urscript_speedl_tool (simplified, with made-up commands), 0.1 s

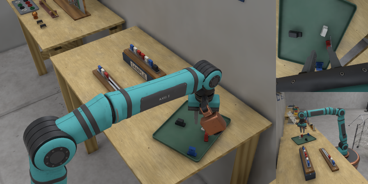R 179 857 819, 0 100 1, 99 0 -14, 32. Base. Camera 1827, -5 64 76, 100 8 0

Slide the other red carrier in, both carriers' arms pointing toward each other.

speedl(in_tool([-0.020, 0.029, 0.060, -0.01, -0.04, 0.14]), a=5)
rq_move(181)
set_base([0.000, 0.000, 0.00])
